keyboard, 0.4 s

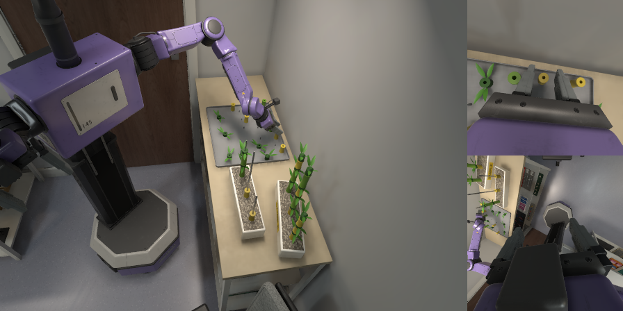R -340 488 306, 27 96 13, -69 28 -66, 94. L 266 945 946, 69 71 12, 17 0 -99, 41. Base. Camera 1014, 5 77 63, 100 -6 0

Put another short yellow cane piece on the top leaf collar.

L> f12
